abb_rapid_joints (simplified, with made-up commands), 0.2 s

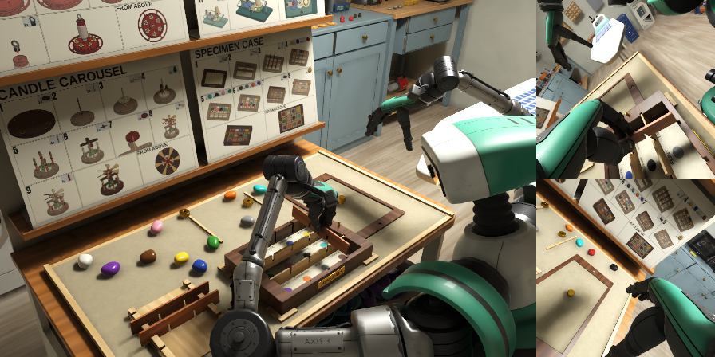R joints 145 73 -83 120 91 -92 47, 497 -255 185, 2 1 -100, 100 1 2, 96, tips 15 -12 123, 21 106 124, 4 106 125, -13 107 122, -28 104 102. L joints 97 47 -52 115 108 -81 -25, 466 56 85, 5 -7 -100, 3 100 -7, 0, tips 15 -39 124, 24 -53 126, 6 -54 125, -10 -43 56, -22 -42 50. Torso joints 80. Base. Camera -51 763 709, 60 -62 -50, -72 -70 1
T_ROB_R: MoveAbsJ [145.3,73.0,-83.4,120.1,90.6,-92.4,46.9], v10, fine, tool0;
T_ROB_R: g_MoveTo 96.0;
T_ROB_R: Set_thumb [15.0,-12.1,123.1];
T_ROB_R: Set_index [21.1,105.7,124.2];
T_ROB_R: Set_middle [4.0,106.3,125.3];
T_ROB_R: Set_ring [-12.5,106.8,121.6];
T_ROB_R: Set_little [-28.2,104.4,102.2];
T_ROB_L: MoveAbsJ [97.3,47.5,-51.8,115.1,107.9,-80.7,-25.1], v10, fine, tool0;
T_ROB_L: g_MoveTo 0.0;
T_ROB_L: Set_thumb [14.8,-39.2,124.0];
T_ROB_L: Set_index [24.3,-52.5,125.6];
T_ROB_L: Set_middle [5.8,-53.9,124.8];
T_ROB_L: Set_ring [-10.4,-43.4,55.5];
T_ROB_L: Set_little [-22.1,-41.7,50.5];
Set_torso [80.1];
Set_base [0.0,0.0,0.0];

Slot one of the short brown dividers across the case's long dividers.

T_ROB_R: Set_thumb [14.9,-11.9,123.1];
T_ROB_R: Set_index [21.1,105.6,124.2];
T_ROB_R: Set_middle [3.9,106.2,125.3];
T_ROB_R: Set_ring [-12.6,106.7,121.6];
T_ROB_R: Set_little [-28.2,104.3,102.2];
T_ROB_L: MoveAbsJ [96.5,47.9,-51.9,115.6,107.4,-80.0,-25.3], v30, fine, tool0;
T_ROB_L: g_MoveTo 0.1;
T_ROB_L: Set_thumb [16.9,-53.6,118.9];
T_ROB_L: Set_index [21.9,-45.0,123.1];
T_ROB_L: Set_middle [5.8,-48.4,122.3];
T_ROB_L: Set_ring [-10.6,-43.6,55.4];
T_ROB_L: Set_little [-21.7,-41.7,50.4];
